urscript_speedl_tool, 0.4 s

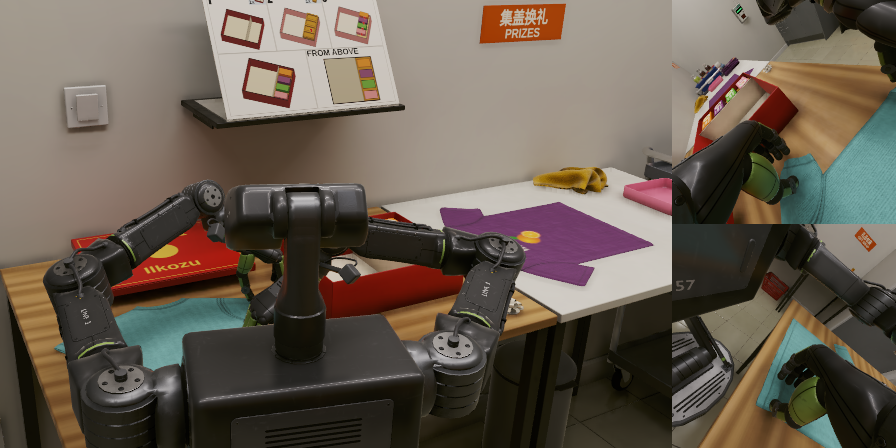R -72 693 1126, 1 100 -1, -87 1 -49, 30, tips 15 24 124, 21 69 125, 4 69 125, -12 70 121, -28 72 109. L -114 688 1337, 3 100 0, -98 3 -19, 32, tips 15 -23 124, 21 -71 125, 4 -71 125, -13 -71 121, -28 -73 110. Base. Camera 731, 1 37 93, 100 -4 0

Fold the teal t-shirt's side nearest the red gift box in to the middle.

speedl(in_tool([-0.002, -0.005, 0.021, -0.04, 0.00, 0.00]), a=5) # right
rq_move(177) # right
set_thumb([-0.002, 0.006, -0.002]) # right
set_index([0.000, -0.004, -0.001]) # right
set_middle([0.000, 0.000, 0.000]) # right
set_ring([0.000, -0.002, 0.000]) # right
set_little([0.000, -0.003, 0.000]) # right
speedl(in_tool([0.003, 0.014, 0.020, 0.00, 0.01, 0.18]), a=5) # left
rq_move(176) # left
set_thumb([0.000, -0.008, -0.001]) # left
set_index([0.000, 0.005, -0.001]) # left
set_middle([0.000, 0.002, 0.000]) # left
set_ring([0.000, 0.005, 0.000]) # left
set_little([0.000, 0.002, 0.000]) # left
set_base([0.000, 0.000, 0.000])
